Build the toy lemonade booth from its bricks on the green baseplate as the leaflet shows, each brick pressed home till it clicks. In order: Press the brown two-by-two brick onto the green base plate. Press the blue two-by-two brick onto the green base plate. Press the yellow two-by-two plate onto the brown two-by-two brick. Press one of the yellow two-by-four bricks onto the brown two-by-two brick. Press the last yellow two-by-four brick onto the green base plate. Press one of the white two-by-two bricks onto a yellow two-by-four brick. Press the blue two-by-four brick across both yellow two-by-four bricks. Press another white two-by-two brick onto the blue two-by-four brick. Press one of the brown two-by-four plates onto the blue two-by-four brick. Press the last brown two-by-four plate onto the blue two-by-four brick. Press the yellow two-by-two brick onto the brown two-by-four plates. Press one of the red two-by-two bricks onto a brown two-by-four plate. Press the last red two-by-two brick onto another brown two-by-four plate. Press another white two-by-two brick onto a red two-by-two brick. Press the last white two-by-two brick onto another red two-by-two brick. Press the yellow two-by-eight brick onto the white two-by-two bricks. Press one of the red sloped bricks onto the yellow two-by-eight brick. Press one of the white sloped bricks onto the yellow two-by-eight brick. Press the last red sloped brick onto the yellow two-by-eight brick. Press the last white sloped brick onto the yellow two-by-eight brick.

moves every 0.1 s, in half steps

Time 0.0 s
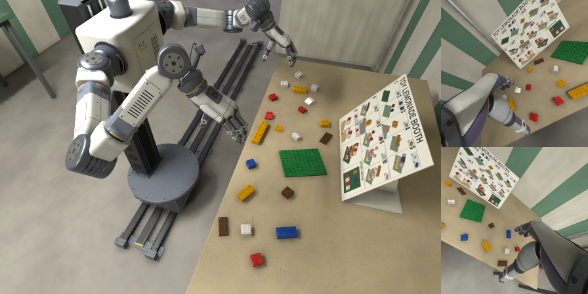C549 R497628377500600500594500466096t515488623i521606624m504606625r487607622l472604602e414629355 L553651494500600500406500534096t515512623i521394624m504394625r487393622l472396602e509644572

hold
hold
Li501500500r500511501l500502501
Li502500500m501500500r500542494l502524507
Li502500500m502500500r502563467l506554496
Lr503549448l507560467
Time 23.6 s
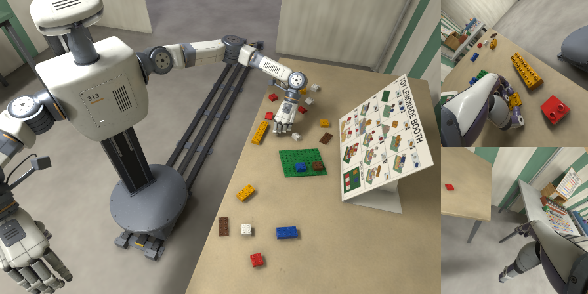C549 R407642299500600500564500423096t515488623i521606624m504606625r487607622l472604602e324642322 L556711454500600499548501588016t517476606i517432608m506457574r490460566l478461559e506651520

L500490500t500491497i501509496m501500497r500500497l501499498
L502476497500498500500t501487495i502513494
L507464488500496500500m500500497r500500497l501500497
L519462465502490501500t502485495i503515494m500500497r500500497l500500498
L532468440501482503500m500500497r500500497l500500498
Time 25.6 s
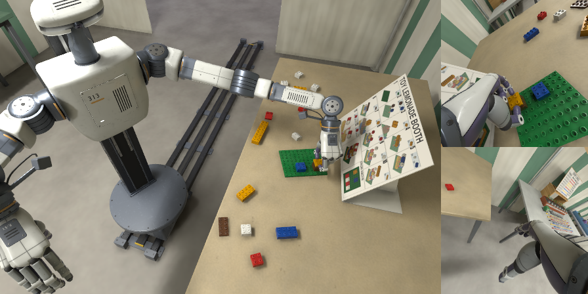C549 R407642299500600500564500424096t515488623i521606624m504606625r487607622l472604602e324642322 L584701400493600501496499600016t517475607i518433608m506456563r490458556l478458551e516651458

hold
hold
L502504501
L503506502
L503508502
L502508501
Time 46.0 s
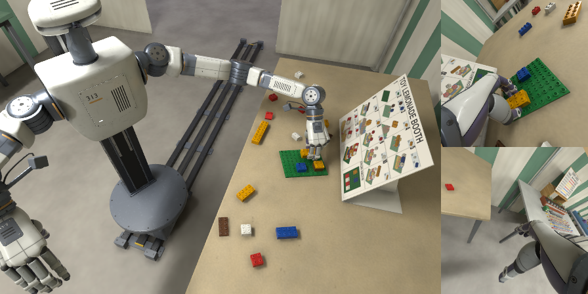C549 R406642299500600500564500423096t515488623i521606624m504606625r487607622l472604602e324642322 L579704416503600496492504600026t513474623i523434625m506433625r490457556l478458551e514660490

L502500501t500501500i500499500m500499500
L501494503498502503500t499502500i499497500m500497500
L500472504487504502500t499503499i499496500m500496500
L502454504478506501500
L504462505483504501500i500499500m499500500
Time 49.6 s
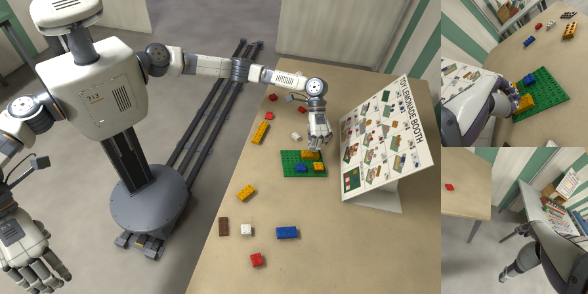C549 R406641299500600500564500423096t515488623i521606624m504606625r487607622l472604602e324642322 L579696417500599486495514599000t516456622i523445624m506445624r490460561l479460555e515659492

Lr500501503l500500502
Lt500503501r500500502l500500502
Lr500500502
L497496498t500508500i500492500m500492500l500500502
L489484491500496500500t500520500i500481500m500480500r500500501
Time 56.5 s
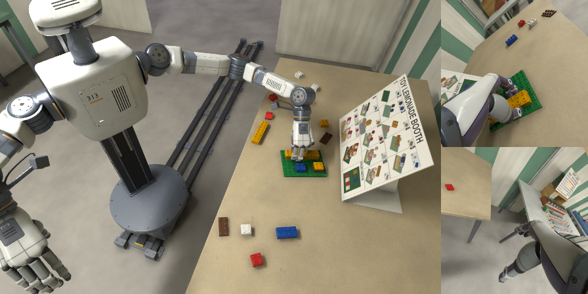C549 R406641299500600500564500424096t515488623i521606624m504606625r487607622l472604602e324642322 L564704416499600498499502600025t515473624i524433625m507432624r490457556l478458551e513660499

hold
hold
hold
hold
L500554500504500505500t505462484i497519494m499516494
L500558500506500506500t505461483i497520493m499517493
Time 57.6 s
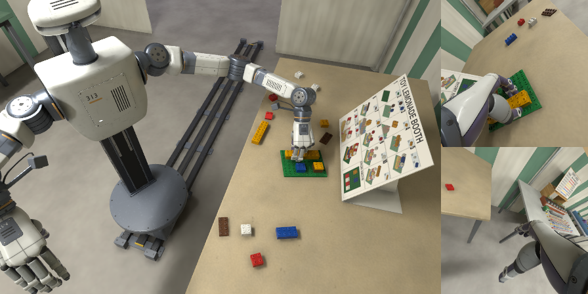C549 R405641299501600500564499424096t515488623i521606624m504606625r487607622l472604602e324642322 L564704416498600500499500600025t514473624i523434625m506433624r490457556l478458551e513660497

L502508501t501489498i500505499m500505499
L502500501t500501500i500499500m500499500
L499496502499500502500t500503500i499497500m500497500e500490507
L498484503491502499500t499503500i499496500m500496500
L500474504483504497500
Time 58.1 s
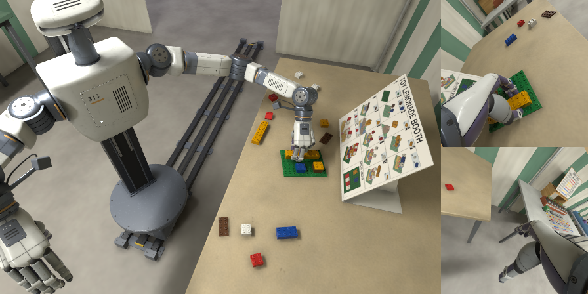C549 R407642299500600500564500423096t515488623i521606624m504606625r487607622l472604602e324642322 L564702416496600500500500600032t514477624i523430625m506430624r490457556l478458551e513658498

L500470504478504494500t500503500i500499500m500499500r500501501l500501501
L500472504478504494500t501501500m500501501r500501502
L500482504i501500500m500500501r500502506l501502505
L499492502494502499500r500501504l501501504
Li500499500r500501506
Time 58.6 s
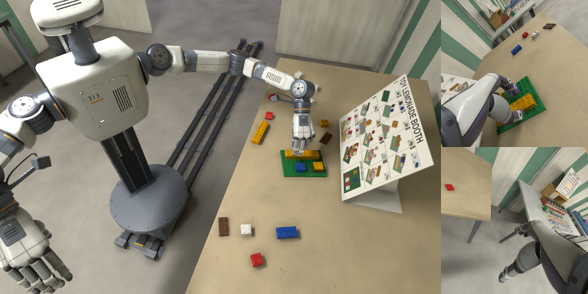C549 R407641299500600500564500423096t515488623i521606624m504606625r487607622l472604602e324642322 L564697416500599486503514599035t515479624i524429625m506429625r490459561l478460555e511657504

Li500499500r500501505l501501503
Lr500501503
Lr500500502l501501502
L500502500l500500502
L500504500
hold
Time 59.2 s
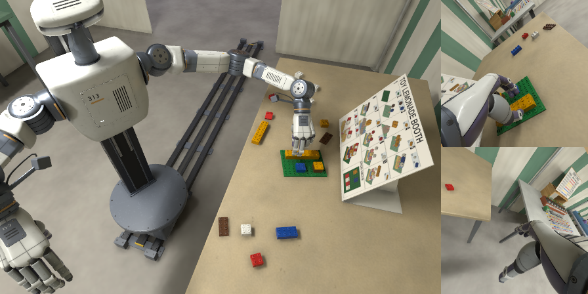C549 R407642299500600500564500423096t515488623i521606624m504606625r487607622l472604602e324642322 L564697416500599486503514599035t515479624i524428625m506429625r490460566l479461559e511657504

hold
hold
Lt500488500i500511500m500512500
hold
Lt500489500i500511500m500508500
Lt501491498i499505499m500504498r500500499l500499499
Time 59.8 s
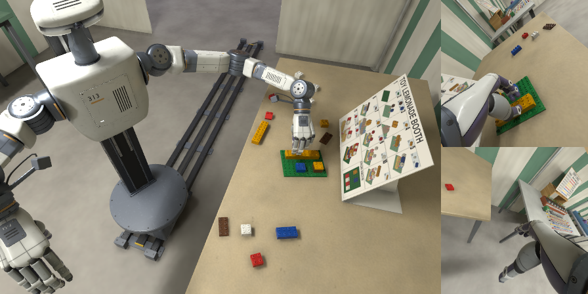C549 R407642299500600500564500423096t515488623i521606624m504606625r487607622l472604602e324642322 L564697416500599486503514599013t515467624i524439625m506440625r490460566l479461559e511657504

Lt500498500i500503500m500502500r500501500l500499500
Lt501491497i499505498m499506498r500500499l500500499
Lt500501501i500500501m500501501r500500501l500500501
Lt501492498i499504499m500504499r500500499l501500500
Lt499505501i501498501m500498501r500500501l501500501
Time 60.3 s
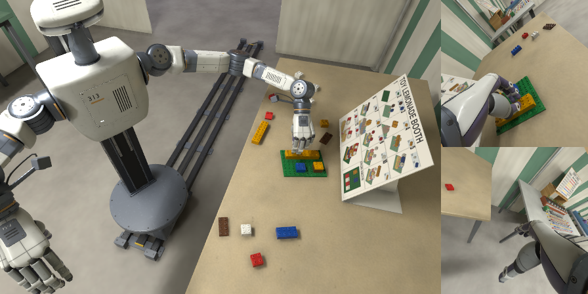C549 R407642299500600500564500423096t515488623i521606624m504606625r487607622l472604602e324642322 L564697416500599486503514599002t516461623i523443625m506444625r490460566l478461559e511657504

Lt499504501
Lm500497501
hold
L500502500
L500504500
L500518500
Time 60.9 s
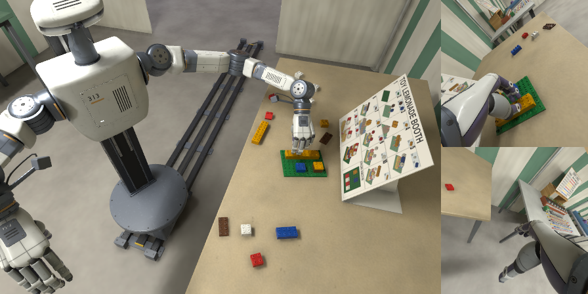C549 R407642299500600500564500423096t515488623i521606624m504606625r487607622l472604602e324642322 L564697416500599486503514599008t515464624i524442625m506442625r490460566l479461560e511658504

L500536500
L500544500
L500548500
L500552500
L501552498504502505500
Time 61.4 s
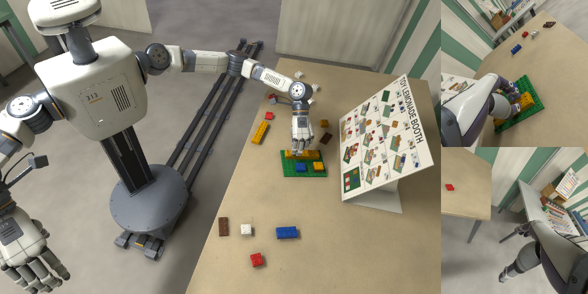C549 R406641299501600500564499424096t515488623i521606624m504606625r487607622l472604602e324642322 L564699416501599484503516599008t515463624i524441626m506441625r490460566l479461560e511659504

L501532498t500502501
L499498497i499502499m500501501
L499480497t500503501
L500480500t500502501
L497484501
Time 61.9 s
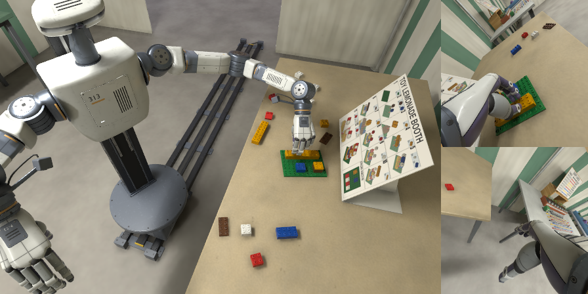C549 R407642298500600500564500424096t515488623i521606624m504606625r487607622l472604602e324642322 L565697416499599486503514599009t515466625i523442625m506441626r490460566l479461560e511658504

L497494501t500499500
Li501499501
hold
hold
hold
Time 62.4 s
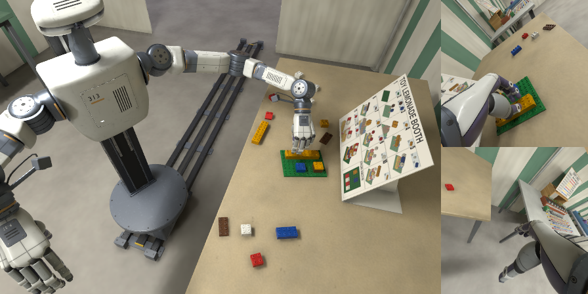C549 R407642299500600500564500424096t515488623i521606624m504606625r487607622l472604602e324642322 L564697416499599486503514599009t515465625i524441626m506442626r490460566l479461560e511658504

L500498500
hold
hold
hold
L503486507500494500500t500505500i500495500m500495500
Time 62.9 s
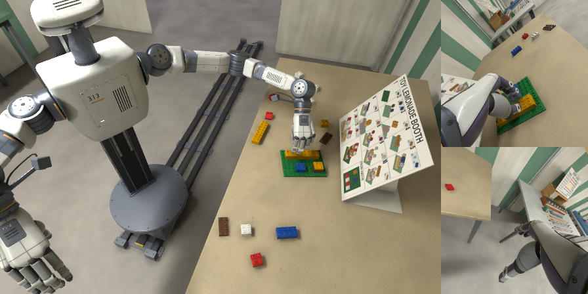C549 R407642299500600500564500423096t515488623i521606624m504606625r487607622l472604602e324642322 L564696416499599486503514599009t515465625i524441626m506441626r490460566l479461560e511658504

L508476517500488500500t500517500i500483500m500483500
L514474534501478498500t500521500i499481500m500479500
L517484548503468499500i499485499
L523490558502462501500i500493499
L526496561502460501500
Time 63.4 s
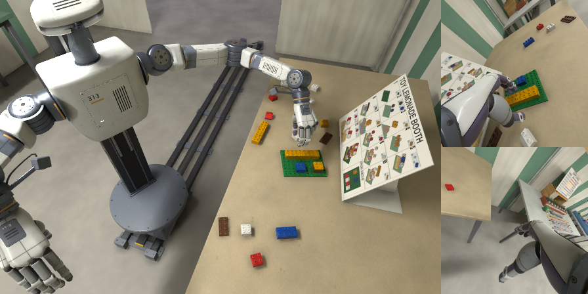C549 R407642299500600500564500424096t515488623i521606624m504606625r487607622l472604602e324642322 L569692427502599487479513597052t515486625i524420625m506420626r490460566l479461560e509651513

L528500562502460501500
L525502562502458501500
L525502562502458501500
L525502562503458499500
L525502562503460502500
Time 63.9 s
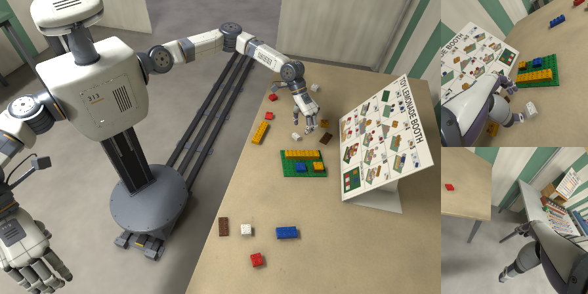C549 R407642299500600500564500423096t515488623i521606624m504606625r487607622l472604602e324642322 L576692442506599491446511584052t515487625i524420625m506419626r490460566l479461560e504639524

L527502563502460501500
L527504563502458501500
L527502563502458501500
L526502561503460502500
L526502561502460501500
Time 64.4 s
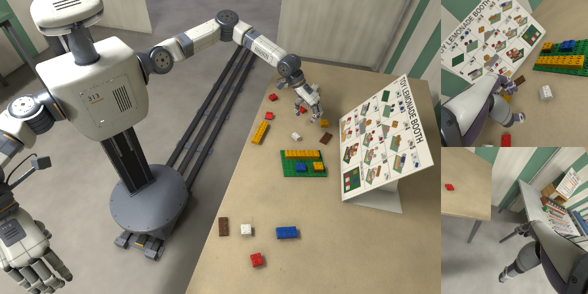C549 R407642299500600500564500423096t515488623i521606624m504606625r487607622l472604602e324642322 L582692458507600494420509560052t515487625i524420625m506419626r490460566l479461560e501629529

L526504561502458501500
L525504562501458503500
L526502561501458503500e494494506
L528502562502460501500
L527502563502458501500
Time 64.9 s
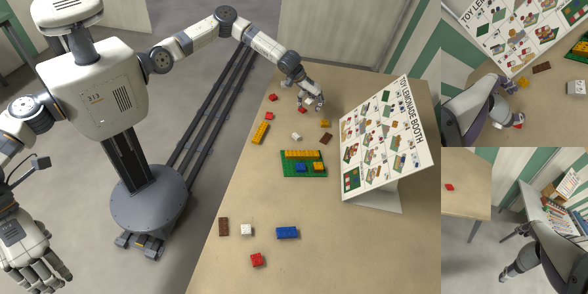C549 R407642299500600500564500424096t515488623i521606624m504606625r487607622l472604602e324642322 L589693474506600497404507528052t515487625i524420625m506419626r490460566l479461560e499625530

L527504563502458504500
L527504563501458503500
L528502562501460503500
L527502563502460501500
L526504561501460503500
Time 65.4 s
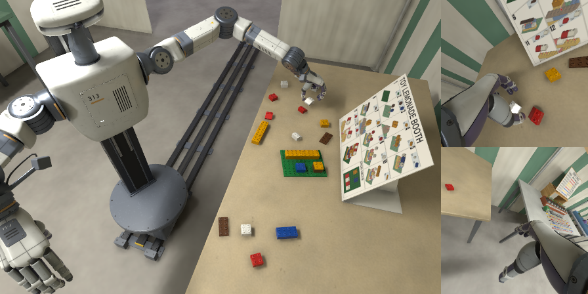C549 R407642299500600500564500424096t515488623i521606624m504606625r487607622l472604602e324642322 L596694490505600500400505493052t515487625i524420625m506419626r490460566l479461560e499626530

L525504562501458503500
L528504562501458503500
L528502562501458503500
L528504562501460503500
L527502563500458500500
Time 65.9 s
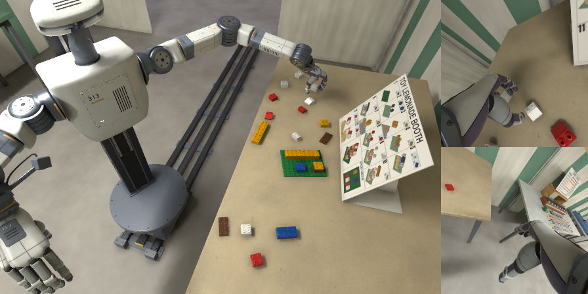C549 R407642299500600500564500424096t515488623i521606624m504606625r487607622l472604602e324642322 L603695505502600500409502458052t515487625i524420625m506419626r490460566l479461560e502634527

L527504563500458500500
L527504563500458500500
L526506561501460503500
L524508552499466502500
L519512542499470502500
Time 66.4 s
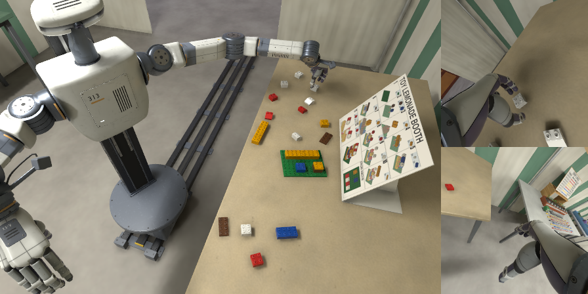C549 R407642299500600500564500423096t515488623i521606624m504606625r487607622l472604602e324642322 L609696520500600499428500430052t515487625i524420625m506419626r490460566l479461560e507646518

L512512531502478501500
L507510519502488501500
L504506509
L503502502501498498500
hold
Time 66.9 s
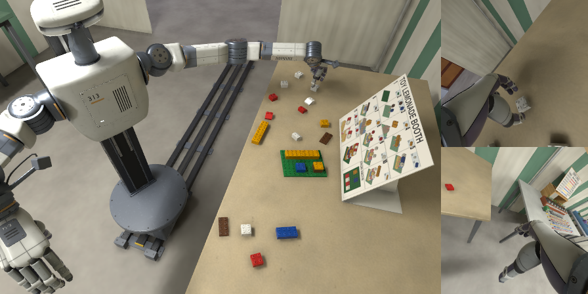C549 R407642299500600500564500424096t515488623i521606624m504606625r487607622l472604602e324642322 L610698523500600500434500424052t515487625i524420625m506419626r490460566l479461560e510649512

L500500500
hold
hold
L500518500t500492500i500505501m500505500
L500536500
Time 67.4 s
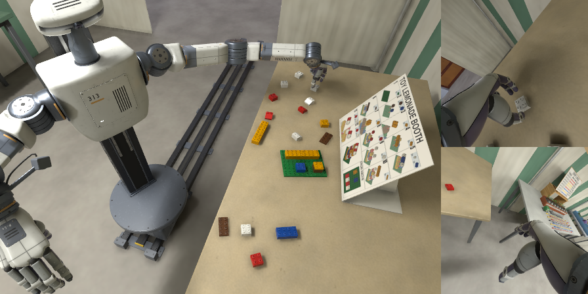C549 R407642299500600500564500424096t515488623i521606624m504606625r487607622l472604602e324642322 L610700523500600500435500424046t515483625i524422626m506422626r490460566l479461560e510649512

L500540500i500505500m500505500
L501530503t500495500i500507500m500506500
L499516502t500495500i500507500m500506500
Li500506500m500506500
L501500498502500501500t500495500i500507500m500506500
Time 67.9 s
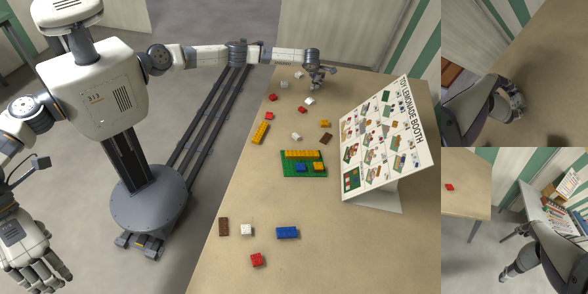C549 R407642299500600500564500423096t515488623i521606624m504606625r487607622l472604602e324642322 L610705524501600500435500424030t515476625i524431626m506431626r490460566l479461560e510651511

Lt500499500i500507500m500506500
Lt500494499i499504499m500503499
L499498502t502482495i498507497m500506497r500500497l500500498
L498486496500502500500t503471490i498511496m500510495
L496470491500506500500t503469489i498514496m499512495r500500497l501500497
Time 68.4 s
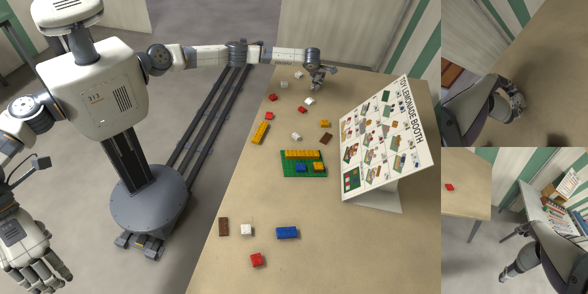C549 R407642299500600500564500423096t515488623i521606624m504606625r487607622l472604602e324642322 L610704523500600501434500425026t515474624i524433626m507432625r490460564l479461558e510651511

L496466476498516499500i498516495m499514494r500500497
L492472463498526499500t503472490r500500497l501500497
L488480451500534500500r500500497
L486486442499538502500r500500497l500500498
L484490438499540502500r500500497l500500498
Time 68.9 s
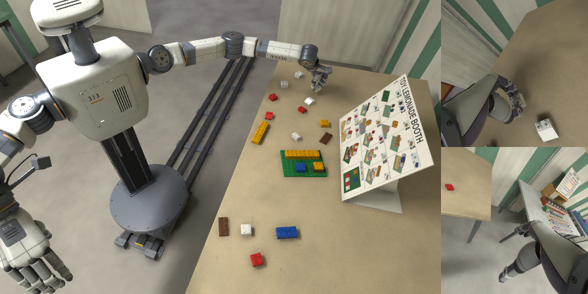C549 R407642299500600500564500423096t515488623i521606624m504606625r487607622l472604602e324642322 L607698512500600500417500444026t515474624i523433626m506433625r491460559l479461554e506646520

L485492437500540500500
L485492437500540500500r500499498l500499498
L486492438497540501500
L485494440497540501500
L485494440498540499500r499499499l500499499
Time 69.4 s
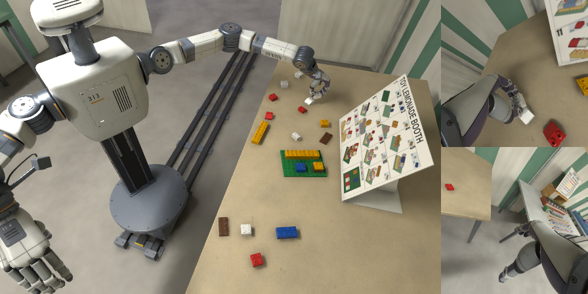C549 R407642299500600500564500423096t515488623i521606624m504606625r487607622l472604602e324642322 L604696496500600500403500476026t515474624i523433626m506433625r491459557l479460552e504639524

L485494437500540500500
L486492438500540500500
L486494438499542502500r500498499l500499500
L486494438497542501500
L485494437498540499500
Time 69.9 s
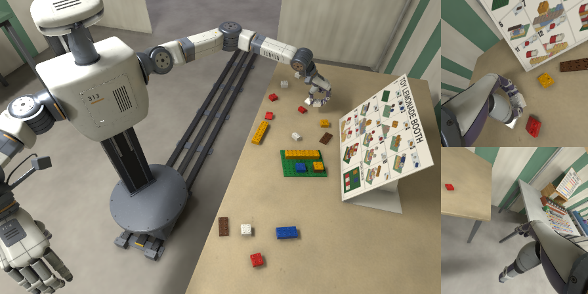C549 R407642299500600500564500423096t515488623i521606624m504606625r487607622l472604602e324642322 L600695481500600500401500511026t515474624i523433626m506433625r490457556l478458551e504638525

L486494438498538499500
L485494437500540500500
L486494438499540502500
L486494438500540500500
L486494438500540500500e511522478
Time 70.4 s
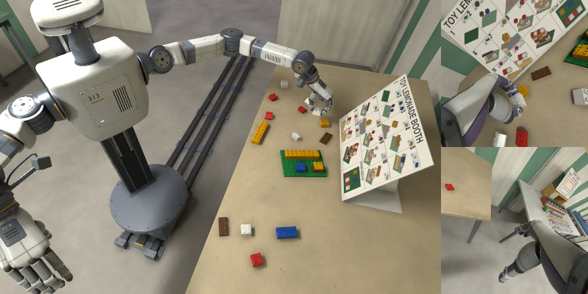C549 R407642299500600500564500423096t515488623i521606624m504606625r487607622l472604602e324642322 L596693465500600500410500544026t515474624i523433626m506433625r490457556l478458551e505644522

L485494437500540500500
L485494437499540502500
L485494437497540501500
L486494438497540501500
L485494440500540500500
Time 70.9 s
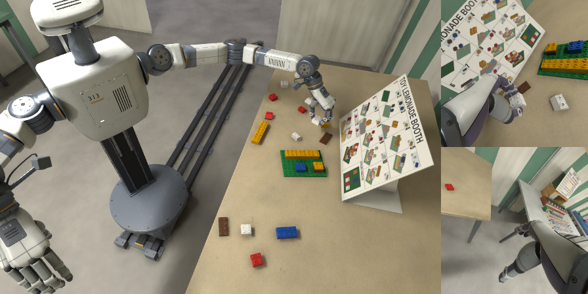C549 R407642299500600500564500423096t515488623i521606624m504606625r487607622l472604602e324642322 L592692449499600499431500572026t515474624i523433626m506433625r490457556l478458551e509650514

L485494440500540500500
L485494437500540500500
L486494438500540500500
L486494438500540500500
L486494438500540500500
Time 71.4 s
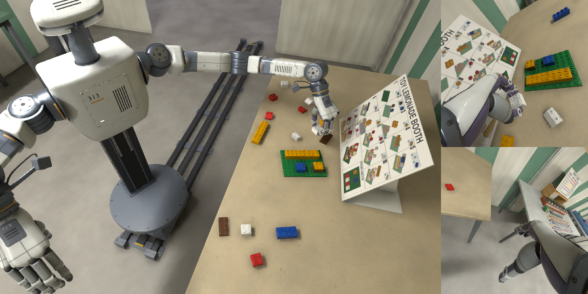C549 R407642299500600500564500423096t515488623i521606624m504606625r487607622l472604602e324642322 L589690434499600499460500592026t515474624i523433626m506433625r490457556l478458551e513655501

L485496437500540500500
L485498437500540500500
L485504437500540500500
L485510440500540500500
L490518452500534500500
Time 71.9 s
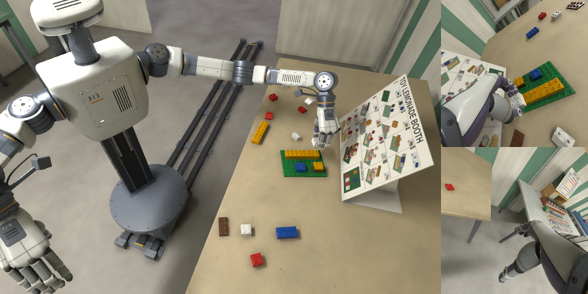C549 R407642299500600500564500423096t515488623i521606624m504606625r487607622l472604602e324642322 L585691418499600500494500600026t515474624i523433626m506433625r490457556l478458551e517656482

L493522465500526500500
L494516482500514500500
L497508493
hold
L502500501500500500500
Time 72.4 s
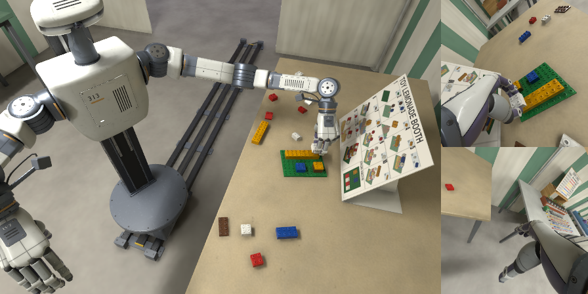C549 R407642299500600500564500424096t515488623i521606624m504606625r487607622l472604602e324642322 L584694415499600500503500600026t515474624i523433626m506433625r490457556l478458551e517655475

hold
Lt502472490m500514495
hold
L500504500
L500514500
